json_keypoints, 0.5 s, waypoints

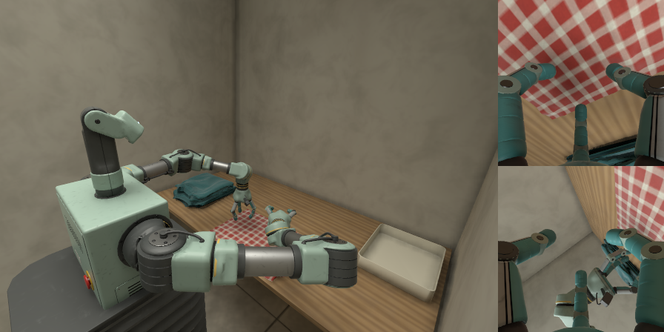R 618 -106 972, 80 53 -29, -60 67 -44, 69, tips 0 -43 147, 37 21 147, -37 22 147. L 607 116 879, 0 0 -100, -100 1 0, 69, tips 0 43 147, 37 -22 146, -37 -21 147. Base. Camera -117 -600 1531, 68 64 -36, 69 -73 2
{"right": {"points": [522.6, -169.7, 1006.9, 645.2, -135.9, 992.0, 591.4, -76.2, 952.8], "thumb": [0.0, -42.5, 146.6], "index": [37.2, 21.1, 146.5], "middle": [-37.0, 21.5, 146.6]}, "left": {"points": [607.3, 115.1, 999.4, 562.7, 115.9, 879.4, 652.0, 115.1, 879.4], "thumb": [0.0, 42.6, 146.5], "index": [36.8, -21.6, 146.4], "middle": [-36.9, -21.4, 146.7]}, "base": [0.0, 0.0, 0.000]}

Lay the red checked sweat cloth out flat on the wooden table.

{"right": {"points": [561.8, -150.8, 976.7, 671.3, -184.3, 919.5, 646.9, -102.1, 894.3], "thumb": [0.0, -42.2, 146.7], "index": [37.5, 21.2, 146.5], "middle": [-36.5, 21.7, 146.6]}, "left": {"points": [607.2, 115.2, 999.1, 562.2, 116.0, 879.1, 652.3, 115.2, 879.2], "thumb": [0.0, 42.3, 146.6], "index": [36.9, -21.7, 146.5], "middle": [-36.9, -21.3, 146.7]}, "base": [-0.2, 0.0, 0.000]}
